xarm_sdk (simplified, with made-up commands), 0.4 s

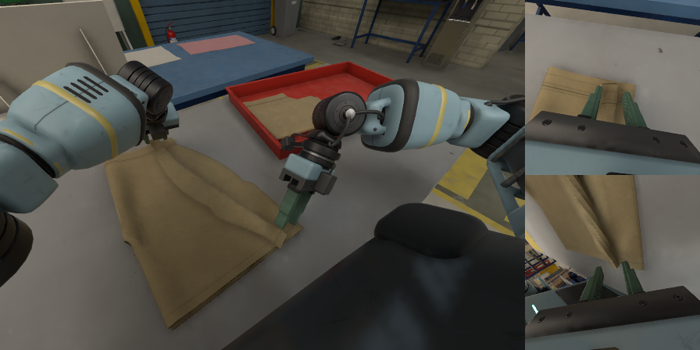R 350 -174 49, -26 60 -76, 9 -76 -64, 34. L 753 -1 51, 54 16 -82, 10 -99 -13, 36. Base. Head -31 48. Camera 220 -40 379, 57 -34 -74, -51 -86 0
right.set_servo_cartesian([350.1, -174.4, 48.8, -139.8, 8.5, 13.9])
right.set_gripper_position(262)
left.set_servo_cartesian([753.4, -1.1, 51.3, -171.3, -33.5, 0.9])
left.set_gripper_position(281)
base.move(0.0, 0.0, 0.0)
head.move(-30.6, 48.1)

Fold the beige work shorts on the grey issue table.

right.set_servo_cartesian([361.0, -195.4, 78.5, -148.3, 6.7, 11.3])
left.set_servo_cartesian([743.5, -2.2, 80.4, -176.8, -32.8, 3.9])
base.move(0.0, -0.1, 0.0)
